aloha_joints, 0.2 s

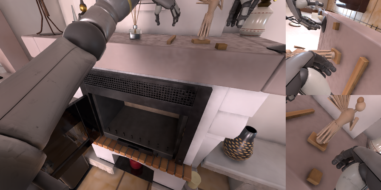R joints 112 21 -71 63 -105 94 -144, 626 -93 1508, -1 1 -100, 100 9 -1, 68, tips 13 -1 105, 18 79 105, 3 80 106, -11 80 102, -23 77 91. L joints 102 17 -41 40 80 -88 -77, 698 141 1505, 58 1 -82, -2 100 0, 54, tips 13 -6 105, 18 -72 106, 4 -73 105, -10 -74 102, -23 -75 91. Torso joints 400. Camera 122 31 1522, 77 29 -56, 35 -94 0
[1.775, 0.296, -0.714, 0.703, 1.390, -1.541, -1.344, 0.67, 0.013, -0.006, 0.105, 0.018, -0.072, 0.106, 0.004, -0.073, 0.105, -0.010, -0.074, 0.102, -0.023, -0.075, 0.091, 1.961, 0.366, -1.231, 1.108, -1.839, 1.648, -2.519, 0.84, 0.013, -0.001, 0.105, 0.018, 0.079, 0.105, 0.003, 0.080, 0.106, -0.011, 0.080, 0.102, -0.023, 0.077, 0.091, 0.400]

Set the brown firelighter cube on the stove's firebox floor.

[1.784, 0.278, -0.717, 0.674, 1.383, -1.527, -1.359, 0.67, 0.013, -0.007, 0.105, 0.018, -0.072, 0.106, 0.003, -0.072, 0.106, -0.010, -0.074, 0.102, -0.023, -0.075, 0.091, 1.963, 0.356, -1.235, 1.090, -1.842, 1.646, -2.528, 0.85, 0.013, -0.001, 0.105, 0.018, 0.079, 0.105, 0.003, 0.080, 0.106, -0.011, 0.079, 0.102, -0.023, 0.080, 0.089, 0.400]
